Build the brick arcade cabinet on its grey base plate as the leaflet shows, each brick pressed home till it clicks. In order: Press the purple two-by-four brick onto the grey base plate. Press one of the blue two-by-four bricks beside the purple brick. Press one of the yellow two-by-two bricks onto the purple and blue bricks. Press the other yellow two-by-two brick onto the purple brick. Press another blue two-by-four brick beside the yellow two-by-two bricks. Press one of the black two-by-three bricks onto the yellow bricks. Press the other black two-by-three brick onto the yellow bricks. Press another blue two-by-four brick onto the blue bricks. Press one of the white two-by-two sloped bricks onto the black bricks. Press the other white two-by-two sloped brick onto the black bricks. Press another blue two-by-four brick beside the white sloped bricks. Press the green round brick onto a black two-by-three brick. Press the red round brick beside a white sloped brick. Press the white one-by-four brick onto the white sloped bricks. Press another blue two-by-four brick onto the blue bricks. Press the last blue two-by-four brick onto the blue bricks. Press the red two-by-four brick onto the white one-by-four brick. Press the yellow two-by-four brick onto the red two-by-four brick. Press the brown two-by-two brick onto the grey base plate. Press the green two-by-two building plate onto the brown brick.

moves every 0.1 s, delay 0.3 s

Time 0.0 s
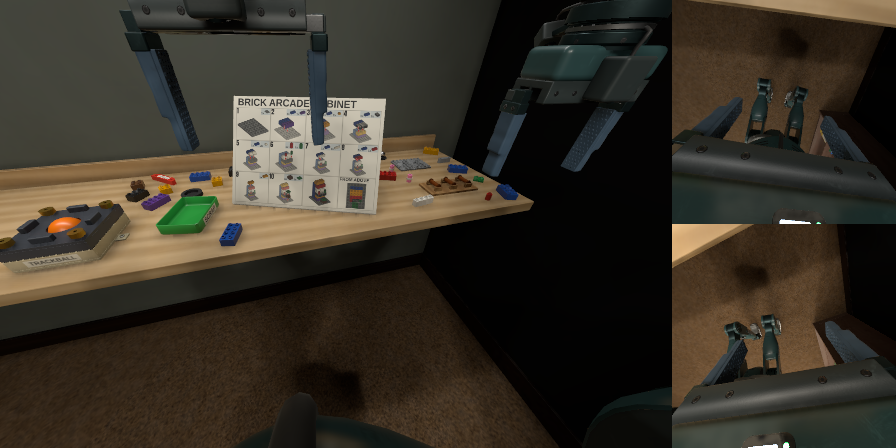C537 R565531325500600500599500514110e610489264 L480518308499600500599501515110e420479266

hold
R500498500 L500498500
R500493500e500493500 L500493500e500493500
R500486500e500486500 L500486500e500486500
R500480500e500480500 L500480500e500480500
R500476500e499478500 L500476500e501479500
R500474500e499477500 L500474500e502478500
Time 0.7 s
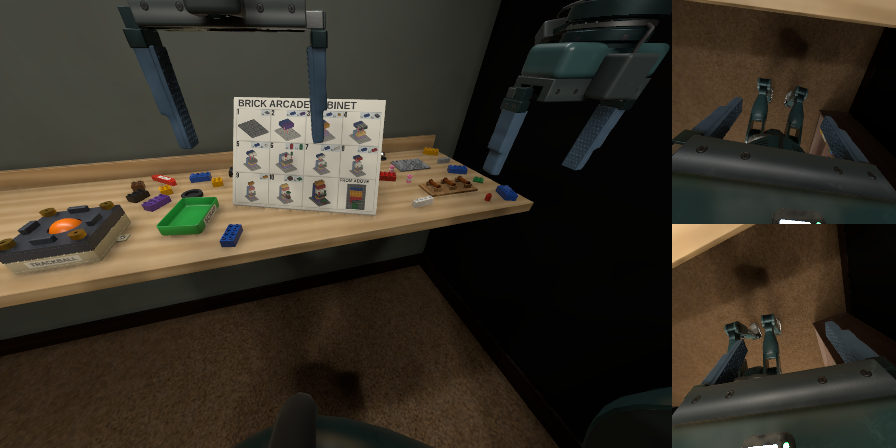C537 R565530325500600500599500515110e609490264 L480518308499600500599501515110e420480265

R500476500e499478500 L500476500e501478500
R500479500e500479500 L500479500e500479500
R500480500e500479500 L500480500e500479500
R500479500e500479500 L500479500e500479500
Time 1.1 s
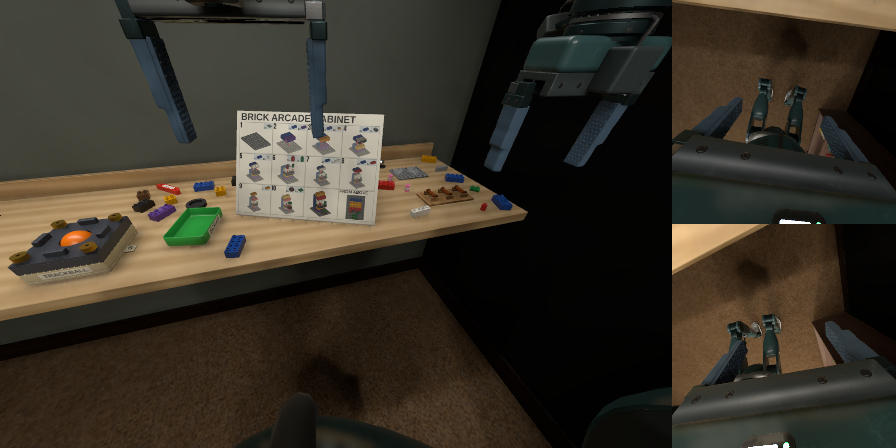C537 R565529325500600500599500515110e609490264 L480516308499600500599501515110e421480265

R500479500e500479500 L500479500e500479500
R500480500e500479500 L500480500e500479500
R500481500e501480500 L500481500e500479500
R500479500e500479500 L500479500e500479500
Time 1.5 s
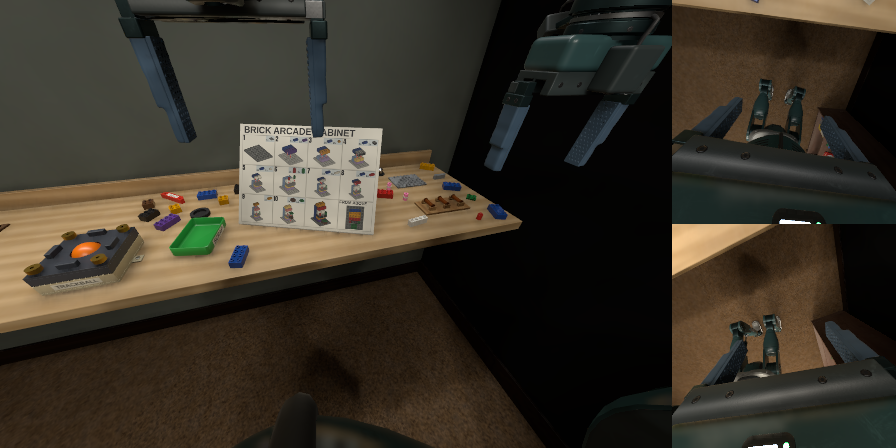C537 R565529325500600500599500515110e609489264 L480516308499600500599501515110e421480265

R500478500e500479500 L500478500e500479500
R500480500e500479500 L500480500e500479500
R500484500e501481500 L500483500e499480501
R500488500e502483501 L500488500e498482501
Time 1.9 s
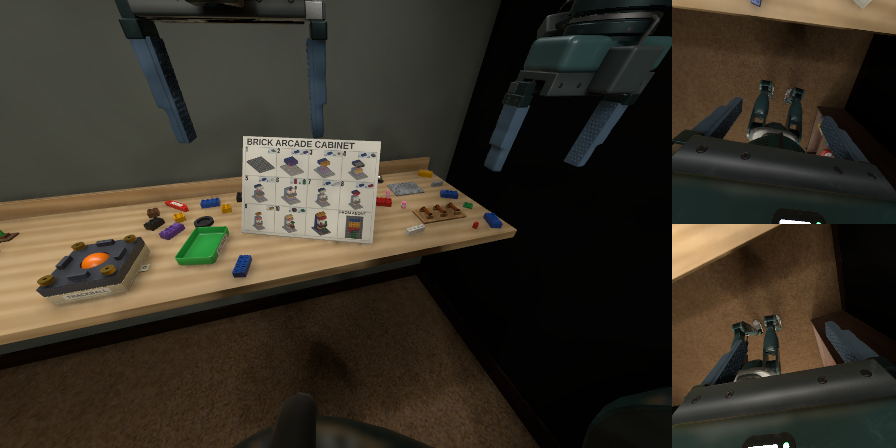C537 R565529325500600500599500515110e609490264 L480516308499600500599501515110e421480265

R500494500 L500495500
L500499500
hold
hold
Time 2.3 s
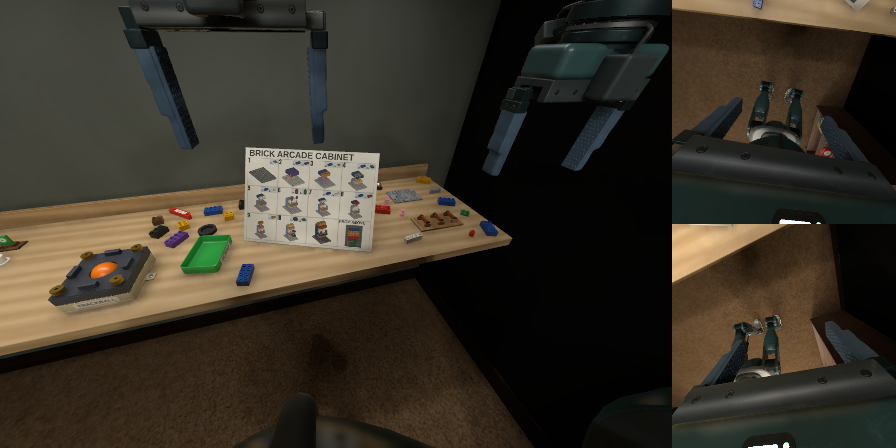C537 R565531325500600500599500514110e609490264 L480518308499600500599501515110e420480266

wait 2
R501499500500501500500
R503498500501503500500
R505496499502504501500
R507494498502506502500
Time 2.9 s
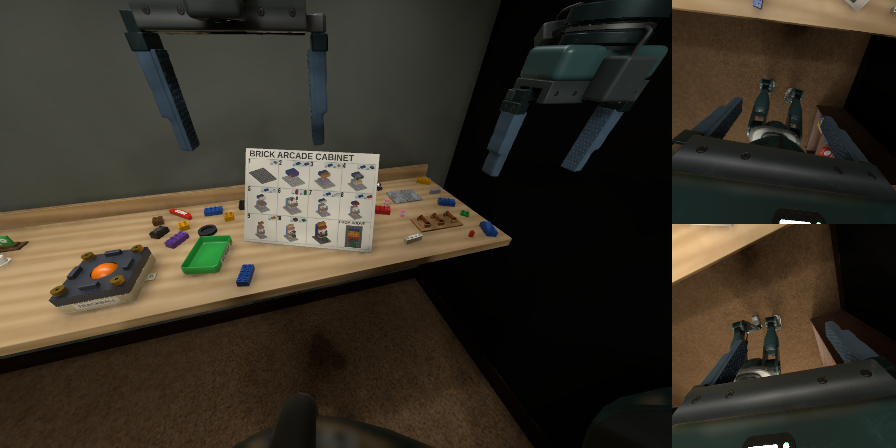C537 R565531325500600500599500515110e610489264 L480518308499600500599501515110e420479266

R510493498502509502500
R512493498503511502500
R514492497504512503500
R515490496504514504500
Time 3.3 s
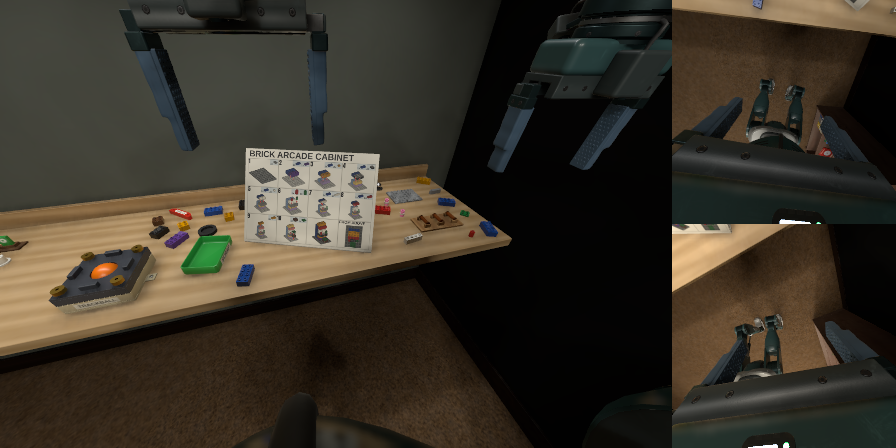C537 R567529324498600502600501509110e611490263 L480518308499600500599501515110e420479266

R517489496504516504500e509506483
R518490495504517505500e510507482
R519490494505518506500
R520490493505519507500
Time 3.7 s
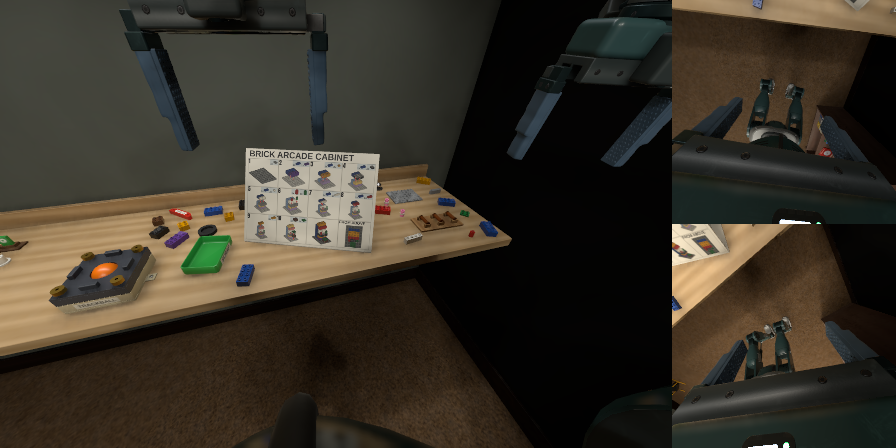C537 R573526323495600508599506491110e615492258 L480518308499600500599501515110e420479266

R520491493504520508500
R520492493504521510500
R520493492504521511500
R519494492503522512500
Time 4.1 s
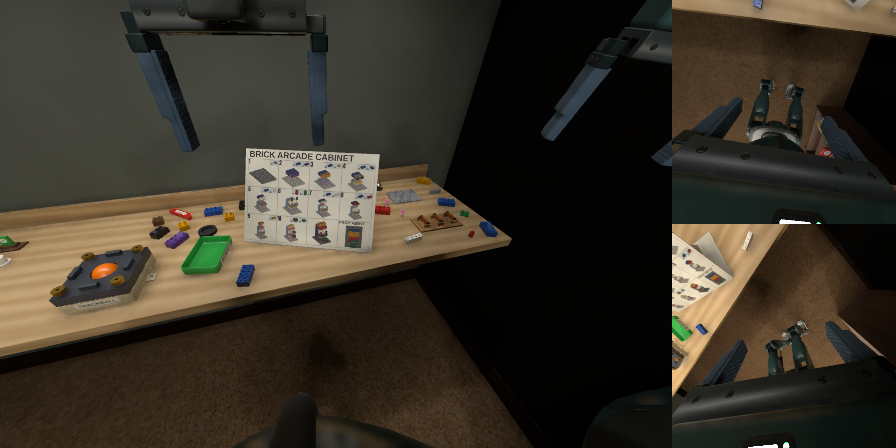C537 R581522321489598517593516466110e620497250 L480518308499600500599501515110e420479266

R518495493502522513500
R516496494502521514500
R514497495501521515500
R511497496500520515500
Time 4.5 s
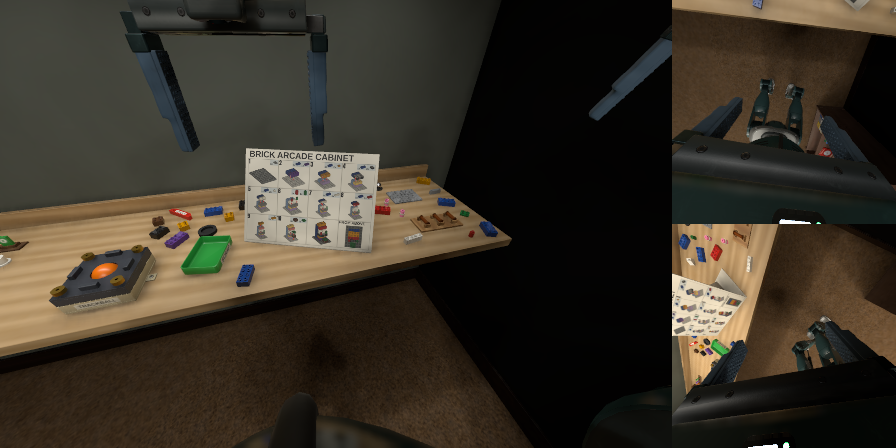C537 R590518317480594527573533441110e626507244 L480518308499600500599501515110e420479266

R509498498500520516500
R506498499499519517500e507526503
R504498501498518517500e506526508
R501496502498516517500e505525512
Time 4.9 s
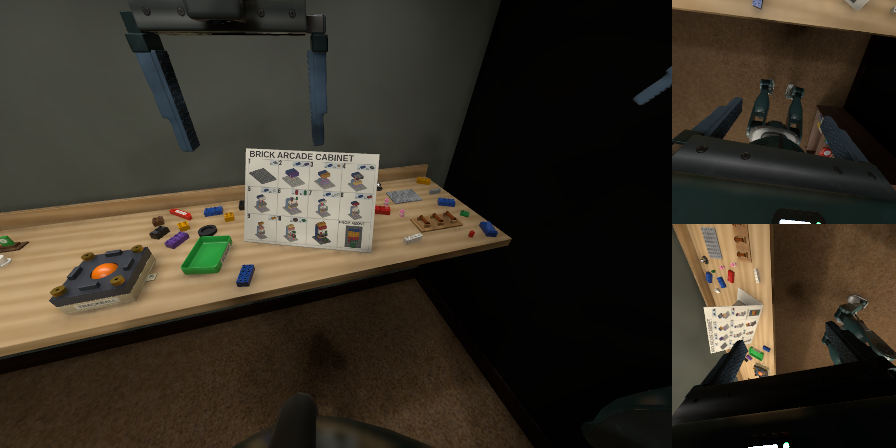C537 R596517315470588536543547423110e631518242 L480518308499600500599501515110e420479266

R497495503497515516500e504524515
R493493505496514516500e502520520
R490492506495513516500e501516523
R487492508494512515500e499514526
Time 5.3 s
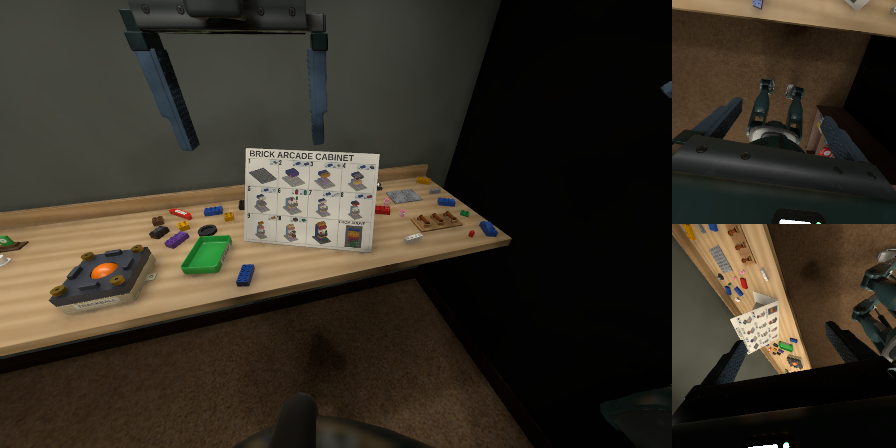C537 R598516315459580544509551415110e633529244 L480518308499600500599501515110e420479265

R483493511493510514500e496510530
R476496517490507513500e494506535 Le500500500
R468500523486504511500e489500540
R460504527483502508500e486495544
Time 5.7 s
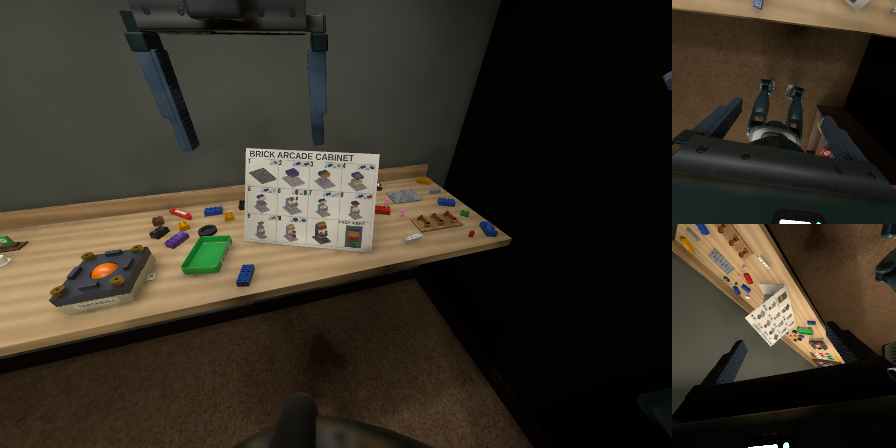C537 R594513318450572547481544412110e634536254 L480518308499600500599501515110e420479265

R456509529481501504500e483489543
R457514526482500501500e482487538
R457515523483499498500e480484535
R459516520484500495500e479483532
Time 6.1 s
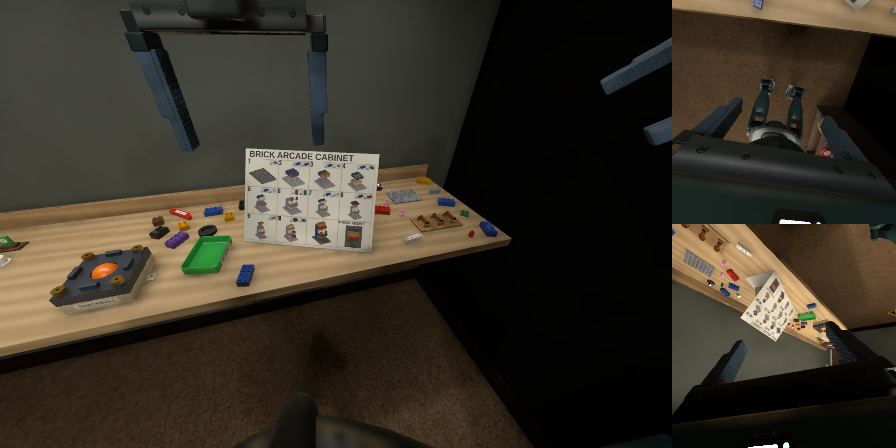C537 R581513326441572537469522408110e629537270 L480518308499600500599501515110e420479266

R460516517485501492500e478480528
R462516514487502491500e478480524
R466514512489504490500e477479521
R470514510490505489500e476479520
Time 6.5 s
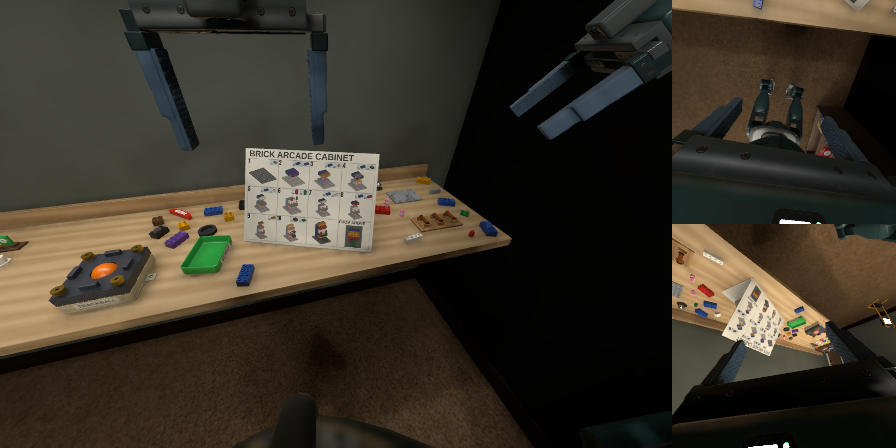C537 R563519336443581517469498405110e621530285 L480518308499600500599501515110e420479265

R474513509492505488500e477476515
R478512508493506487500e478476511
R482510507495507487500e478478510
R485509506496507488500e479481508
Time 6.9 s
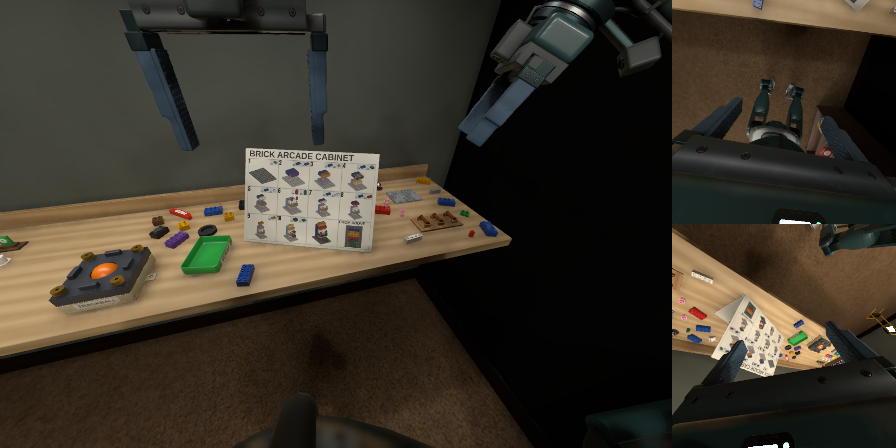C537 R548525342457590504464486408110e611521295 L480518308499600500599501515110e420479266

R488507506497507489500e481481505
R491506505498507489500e482482503
R494505505499507490500e484483502
R496504504500507491500e486485501
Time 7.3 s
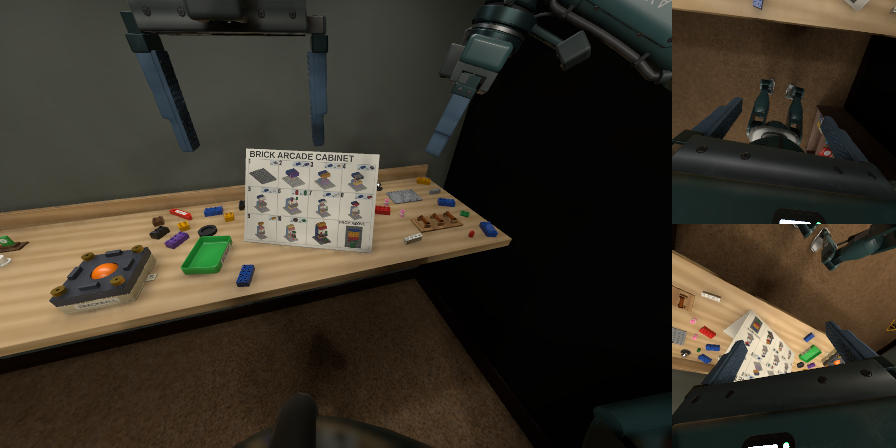C537 R540530345474597499453486413110e601512299 L480518308499600500599501515110e420479266

R497503504500506492500e487487500
R498502503500506493500e488489500
R499501503501505494500
R499500502501504495500
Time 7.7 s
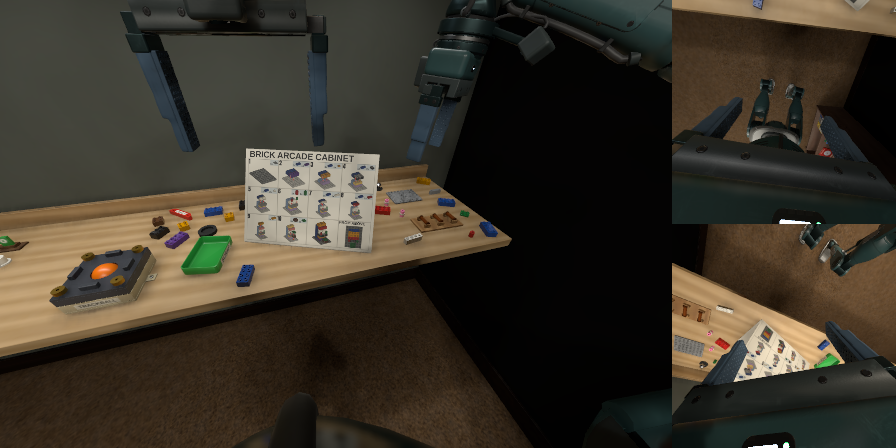C537 R537532347489599499443492419110e594505300 L480518308499600500599501515110e420479266

R500500502501502496500e494494499
R500500501500501498500
hold
hold
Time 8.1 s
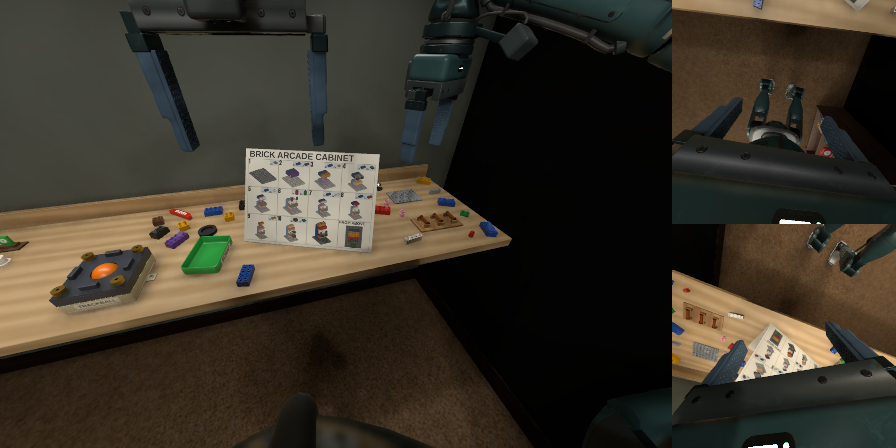C537 R537533348498600500436499423110e590501300 L480518308499600500599501515110e420479266

hold
B503501502
B511504506
B523507513
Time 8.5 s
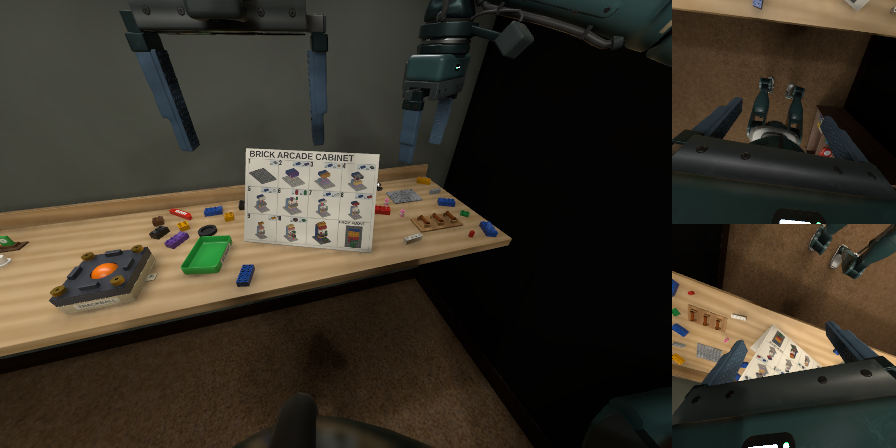C537 R536533348500600500435500424110e589500300 L480518308499600500599501515110e420479265

B534511519
B544515525
B552518530
B559520534
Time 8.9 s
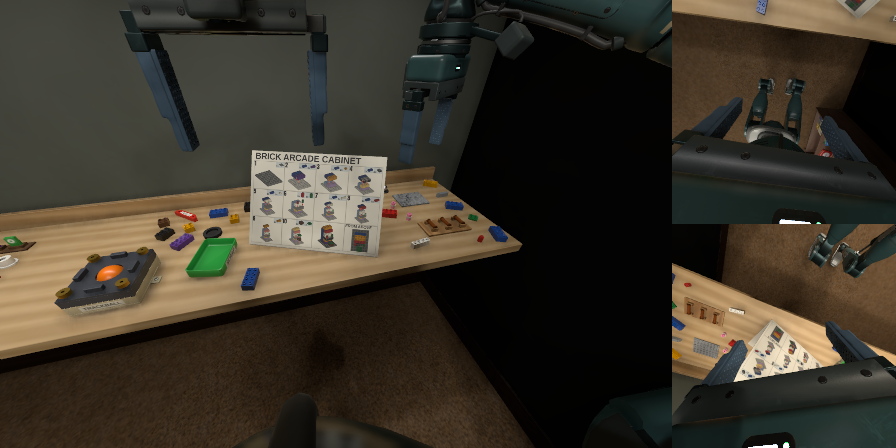C536 R536533348500600500436500424110e590500298 L480518308499600500599501515110e421479265

B562521535
B563522536
B563522536
B560521535
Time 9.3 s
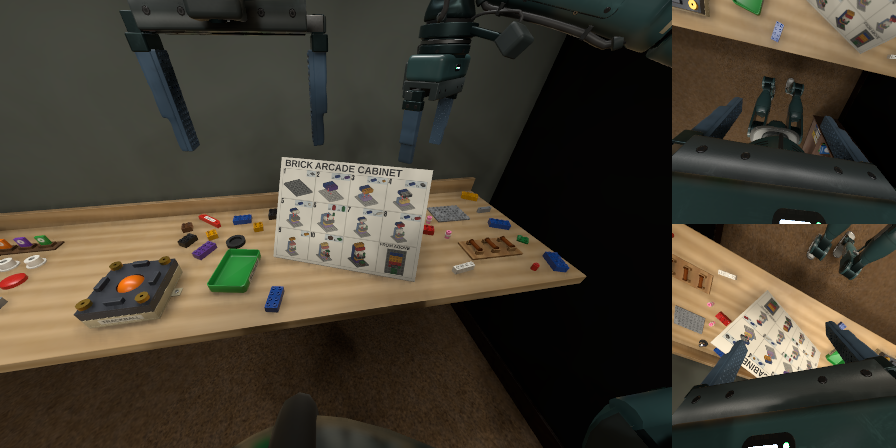C537 R536533348500600500436500424110e592500296 L480518308499600500599501515110e422479263

B556519532
B549517529
B541514524
B531511518
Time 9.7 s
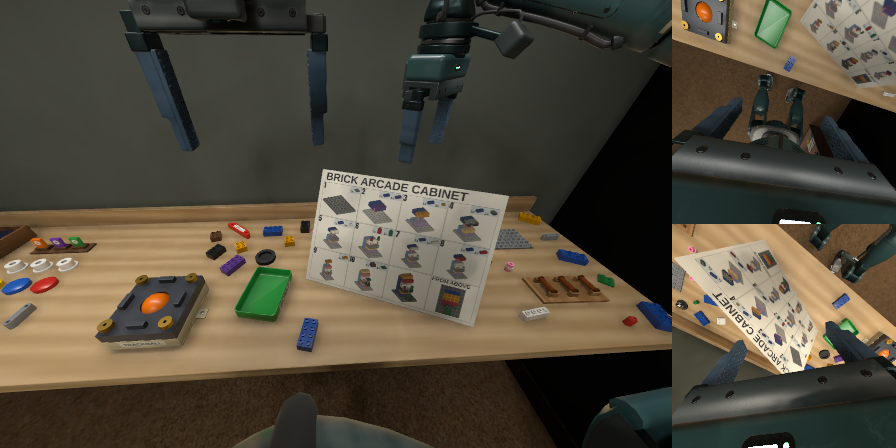C537 R537533348500600500436500424110e592500296 L480518308499600500599501515110e422479263

B520507511
B509503505
hold
B500500500
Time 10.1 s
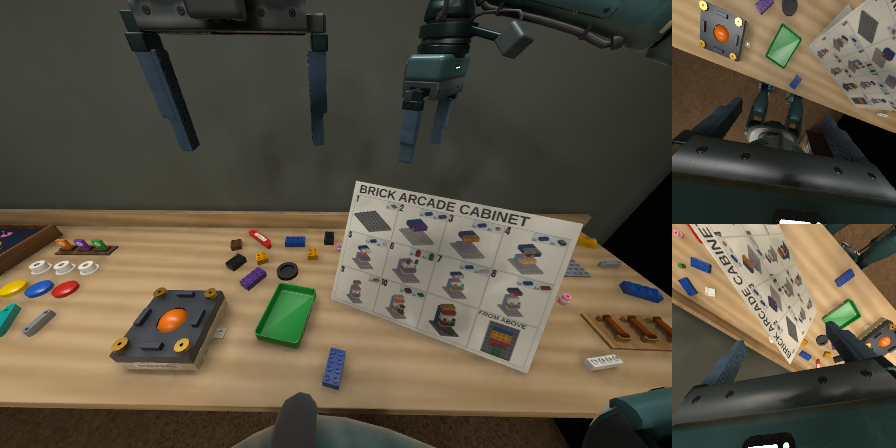C537 R537533348500600500436500424110e590500298 L480518308499600499599501515110e421479264

B501500501
B503501502
B505501503
B506502503
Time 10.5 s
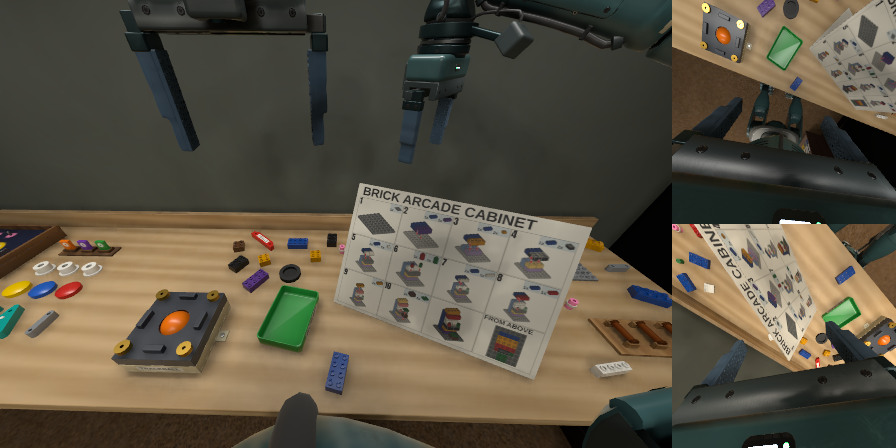C537 R536533348500600500436500424110e589500300 L480518308499600500599501515110e420479266

B506502503
B506502503
R500500500 B507502504
B508502505
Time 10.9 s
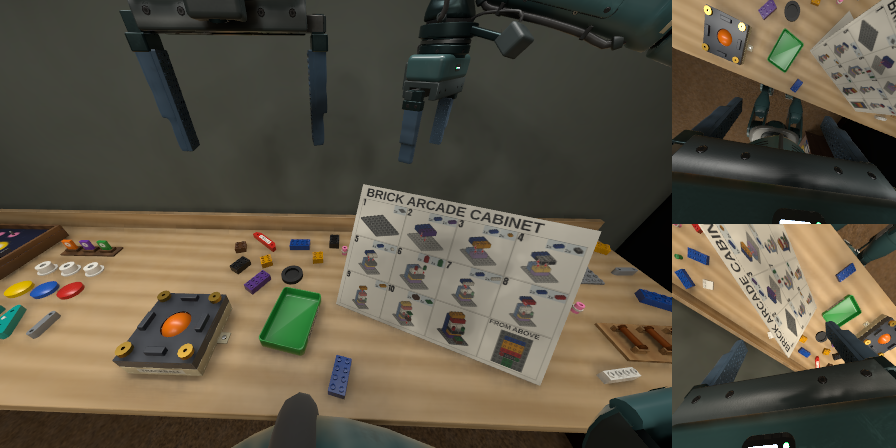C537 R536533348500600500436500424110e589500300 L480518308499600500599501515110e420479265

B509503505
B509503505
B509503505
B510503505
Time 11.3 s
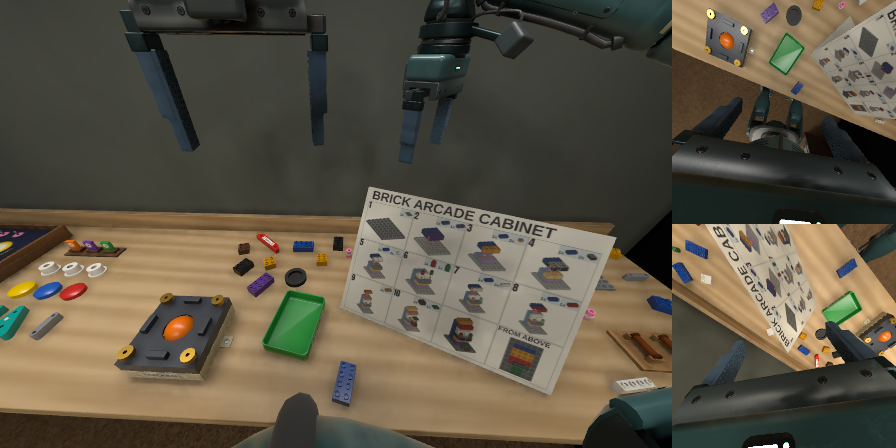C537 R537533348500600500436500424110e589500299 L480518308499600500599501515110e420479265

B510503506
B510503506
B510503506
B511504506
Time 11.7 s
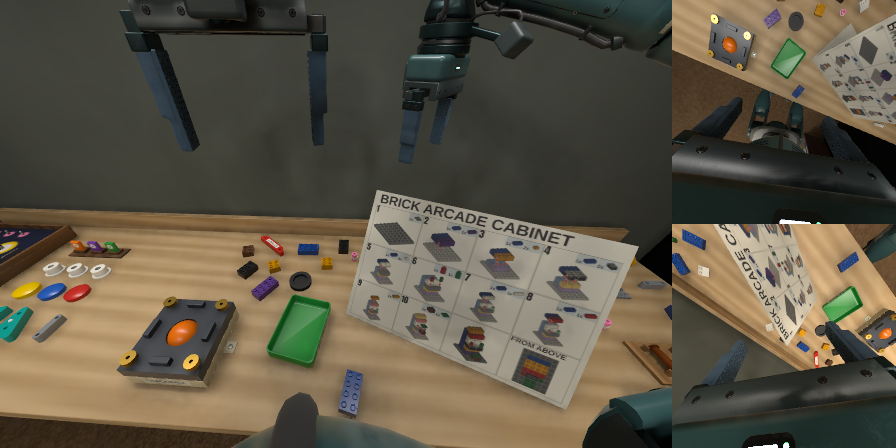C537 R537533348500600500436500424110e589500299 L480518308499600500599501515110e421479265

B511504506
B511503506
B510503506
B510503506
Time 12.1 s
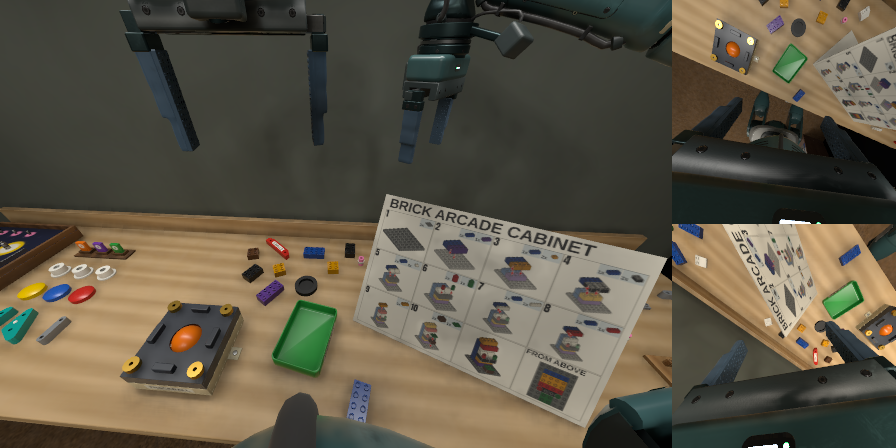C537 R536533348500600500436500424110e589500299 L480518308499600500599501515110e421479265

B509503505
B509503505
B509503505
B509503505
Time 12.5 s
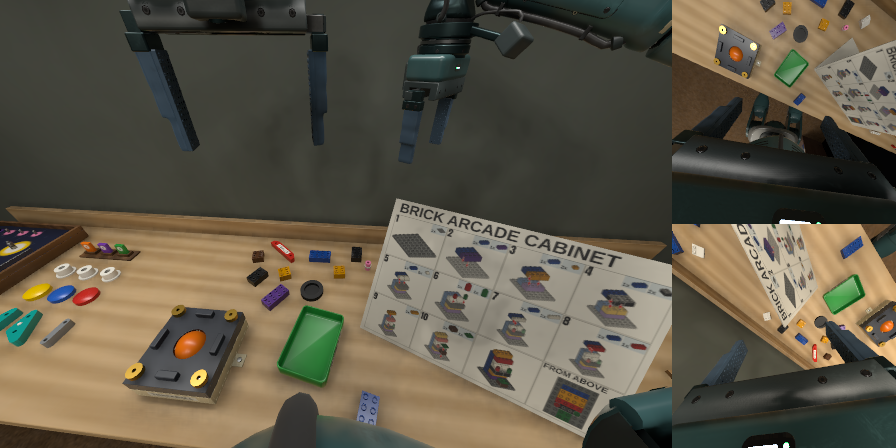C537 R537533348500600500436500424110e589500299 L480518308499600500599501515110e421479265

B508502505
B507502504
B506502504
B506502503
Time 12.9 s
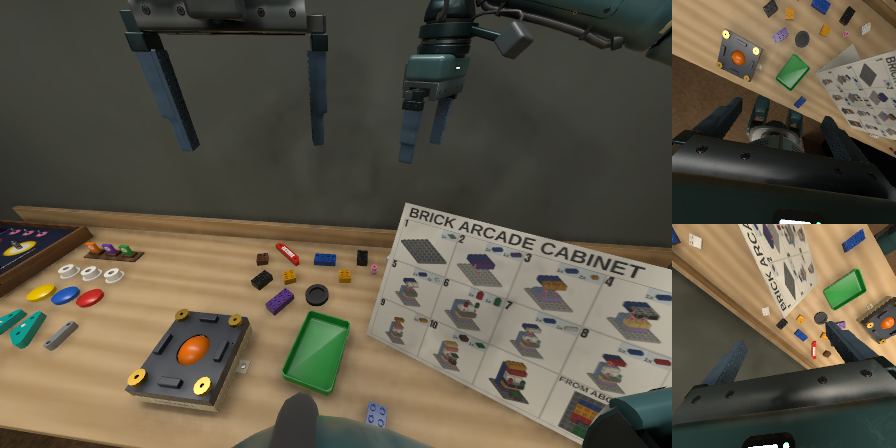C537 R537533348500600500436500424110e589500299 L480518308499600500599501515110e421479265

B505502503
B504501502
B503501502
hold
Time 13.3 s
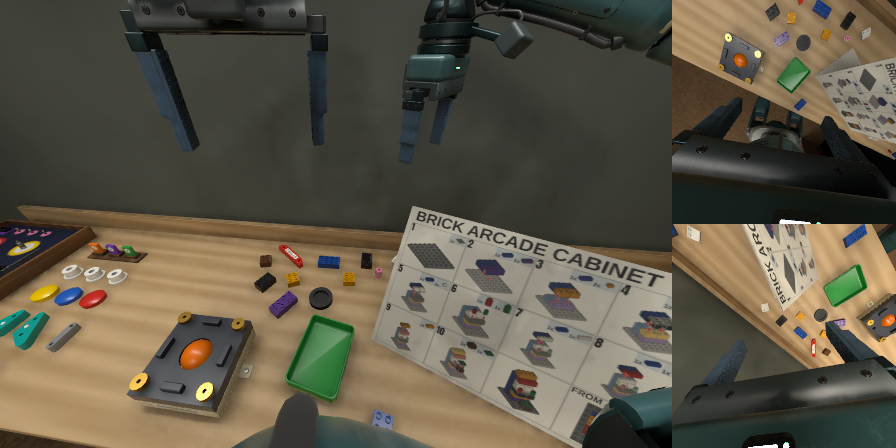C537 R537533348500600500436500424110e589500300 L480518308499600500599501515110e420479265

hold
hold
hold
hold
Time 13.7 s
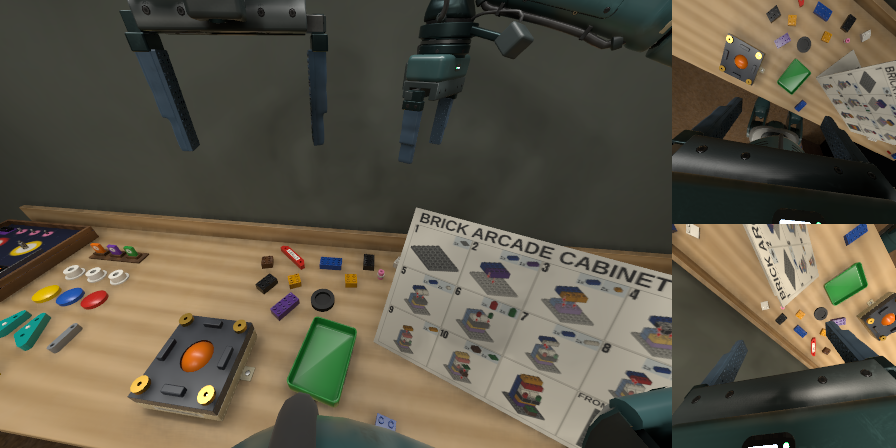C537 R537533348500600500436500424110e589500300 L480518308499600500599501515110e420479265

hold
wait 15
R488512497500500500496
R475526495500500500490
R466535493
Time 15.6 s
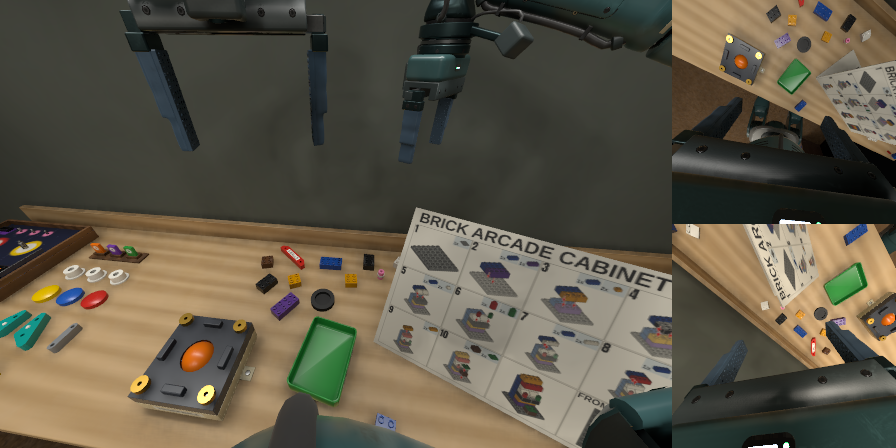C537 R537533348500600500436500424110e589500300 L480518308499600500599501515110e420479266

R463538493500500500495
R462540492
R462540492500500500494
R461540492e477508513
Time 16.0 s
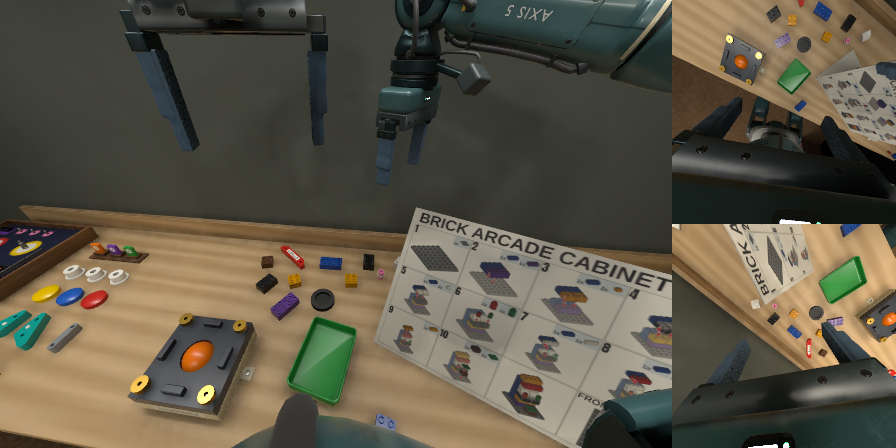C537 R526544346500600500436500424096e587502303 L480518308499600500599501515110e420479265

R461540492500500501495e474508513
R461540492
R462540492500501501494
R462540492
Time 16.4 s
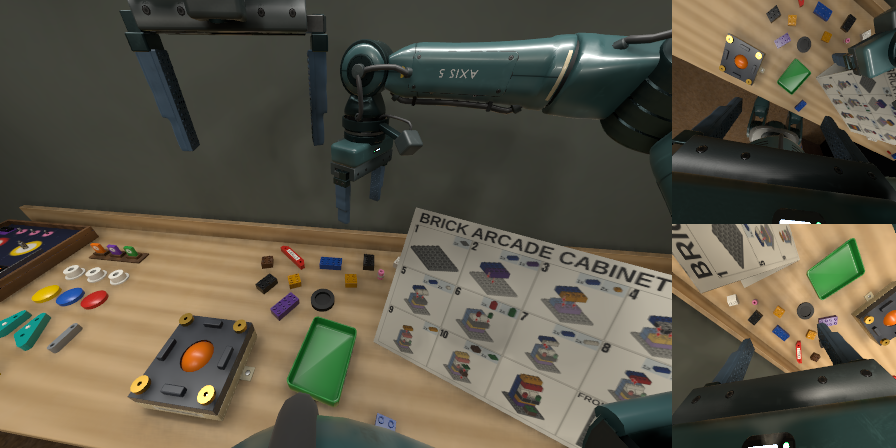C537 R509561343500600500435500424085e578506309 L480518308499600500599501515110e420479265

R461539492
R461539492
R462540493
R463542493
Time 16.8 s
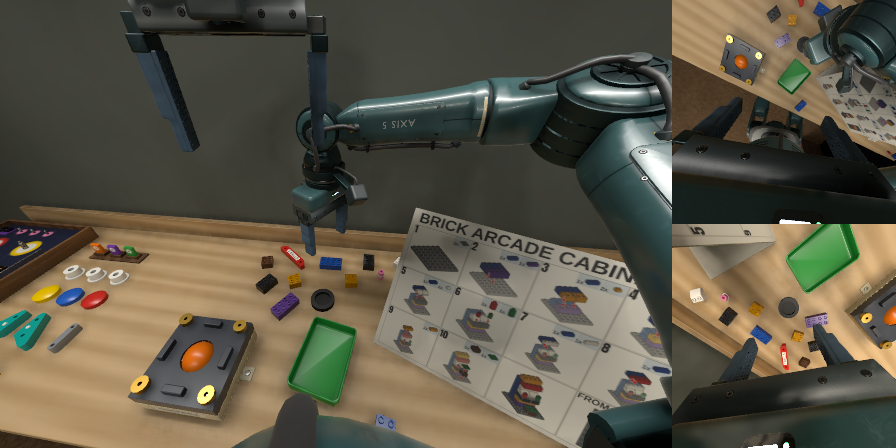C537 R493578339500600499435500424078e565512314 L480518308499600500599501515110e420479265

R466543493
R470545493
R475546495
R483542497
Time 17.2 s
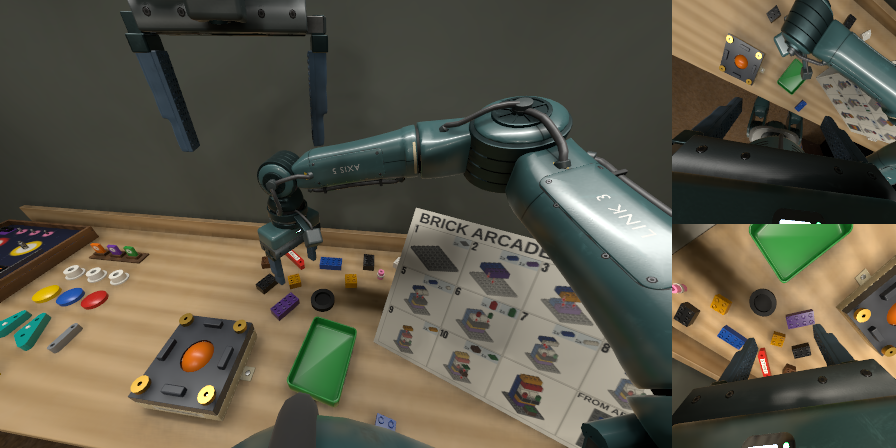C537 R477595336500600499435500424078e549521317 L480518308499600500599501515110e420479265

R492534499
R497520500
hold
hold
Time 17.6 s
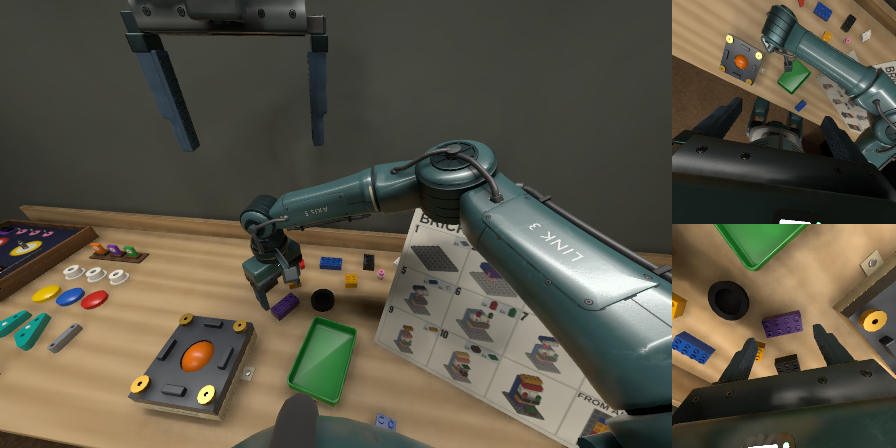C537 R468614334500600499435500424078e537532317 L480518308499600500599501515110e420479265

hold
hold
R503507500500500500497e500500500
R505515500
R503517500
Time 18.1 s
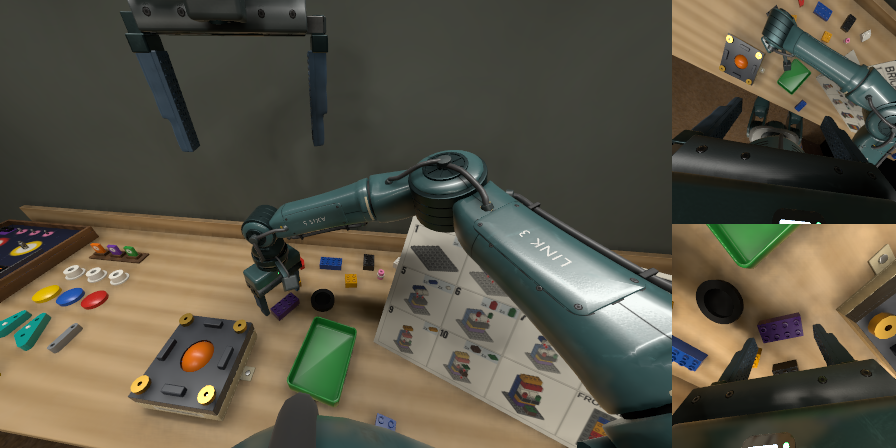C537 R468617334500600500435500424078e536535317 L480518308499600500599501515110e420479266

R501514500
R500507500
hold
R500500500
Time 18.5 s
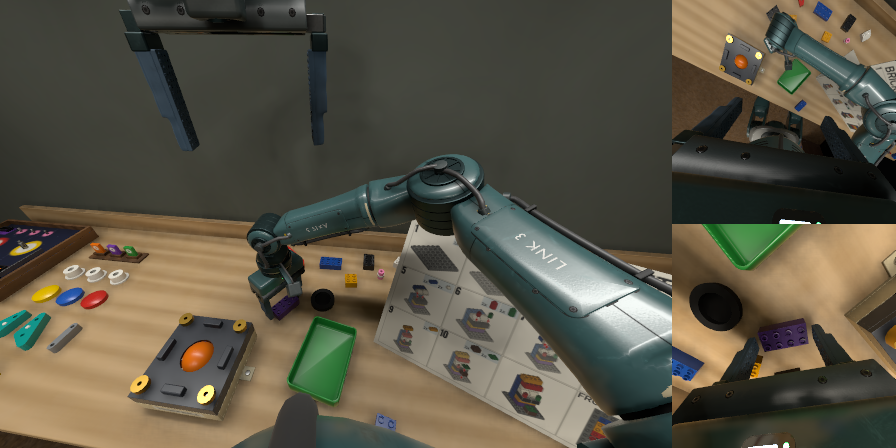C537 R469622334500600500435500424075e536537317 L480518308499600500599501515110e420479265

R500500500500500500477
hold
hold
hold
hold
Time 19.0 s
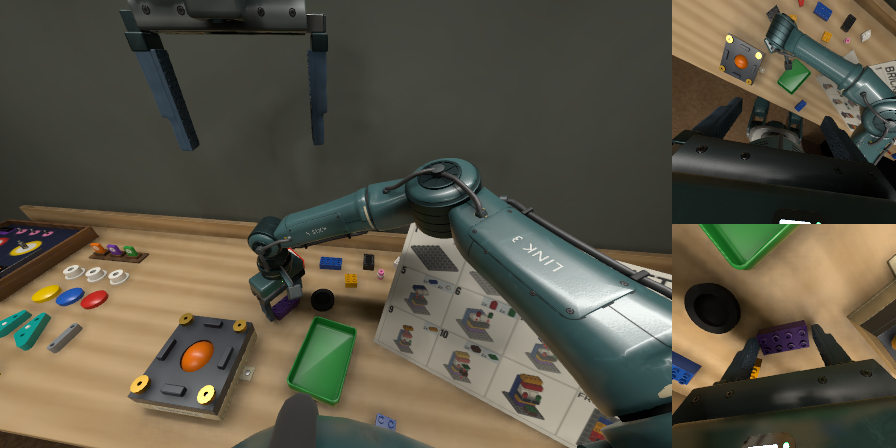C537 R469623334500600500435500424070e536538317 L480518308499600500599501515110e420479266

hold
R500483500 L486507497
R501465500501499500500 L472515494
R503452498501497500500 L460521491
R507449495500496500500 L456523490e459513484
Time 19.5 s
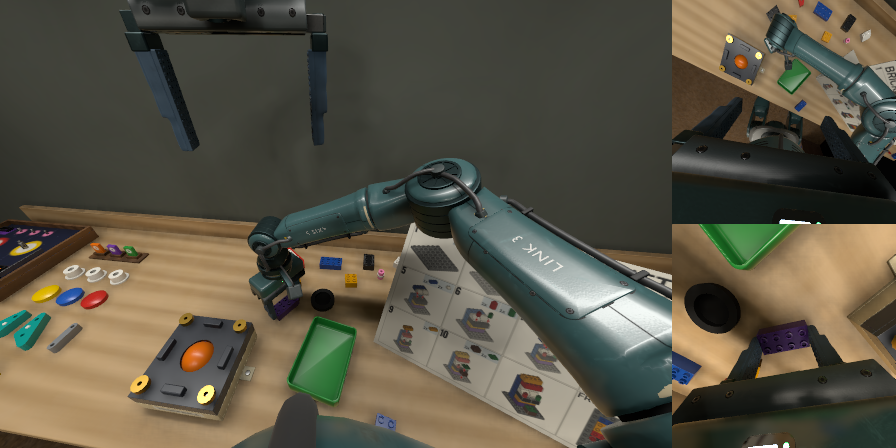C537 R469623334500600500435500424062e536538317 L480518308499600500599501515110e420479266

R513449492499496500500 L455524490e459515481
R519451489499495499500 L455524490e460519480
R525455485500495499500 L455524489500500500500e462523480
R530459482500496499500 L455523490e464525479
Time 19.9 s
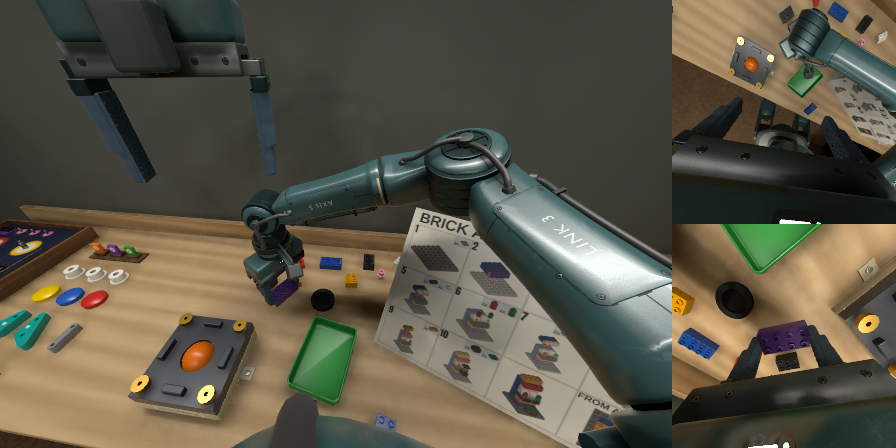C537 R471606333499600501437500422062e541527317 L465526304499600500599501515110e406484261

R534464479499496499500 L455523490e466526479
R538468478499495500500 L455523490e468529478
R540471478499495500500 L455524490e470531476
R542472479500496499500 L455524490e473534475
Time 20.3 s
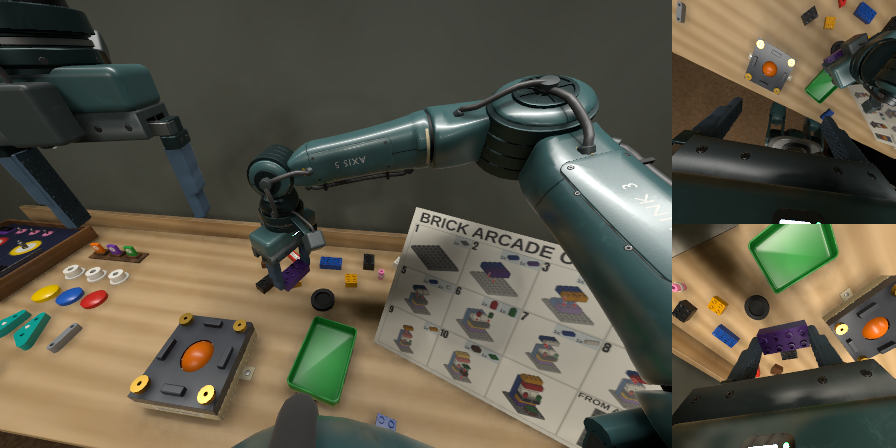C537 R480586327500600501443501418062e553514315 L446536300500600500599500515110e389493252

R544474483500496499500 L455523490e476535474
R547475487499495499500 L455524490e479536473
R549477491499495499500 L455524490
R551480496499495499500 L455524490
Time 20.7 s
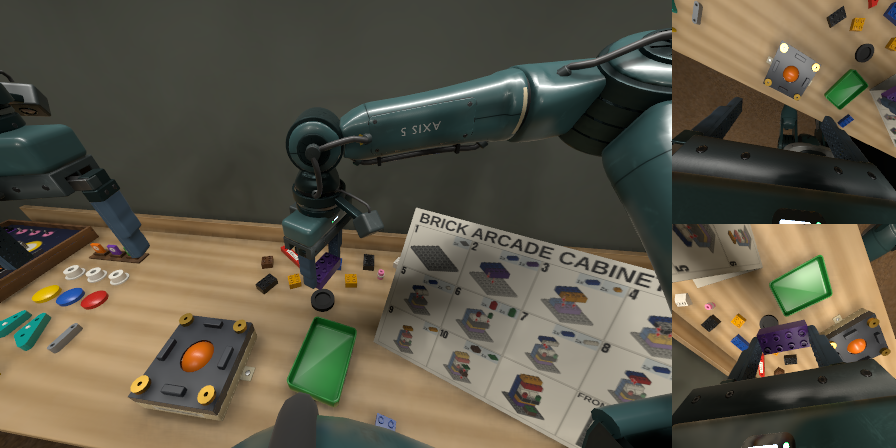C537 R497573318499600501448500414062e571507311 L427547295500600500599500515110e376507242

R552482501499496500500e547506475 L455524490
R552484505500496500500 L457522491
R552486508500496499500 L463519492
R553487509500495499500 L472515494
